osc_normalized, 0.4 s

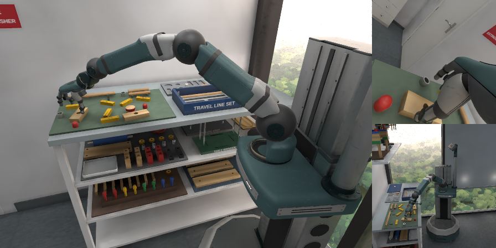R 779 -305 65, 20 -17 -96, 92 -30 25, 55, tips 15 -1 124, 15 94 125, 7 43 74. Base. Camera 378 573 460, -7 -87 -49, -100 8 1

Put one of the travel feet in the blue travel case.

[-0.034, -0.083, -0.017, -0.186, 0.308, 0.265, -0.14, 0.000, 0.000, 0.000, 0.000, 0.000, 0.000, 0.000, 0.000, 0.000, 0.000, 0.000, 0.000]
